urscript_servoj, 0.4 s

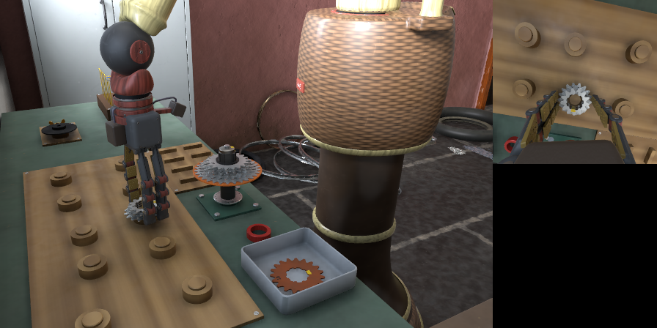R joints -33 55 30 59 0 36 4, 612 381 33, 0 0 -100, 49 -87 0, 71. Torso joints 393. Camera 554 1088 421, -17 -90 -41, -98 18 0
servoj([-0.5788, 0.9596, 0.5262, 1.0228, 0.0009, 0.6236, 0.0703])
rq_move(117)
set_torso([0.393])

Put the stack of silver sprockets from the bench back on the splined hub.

servoj([-0.5787, 0.9474, 0.5267, 1.0306, 0.0025, 0.6273, 0.0688])
rq_move(139)
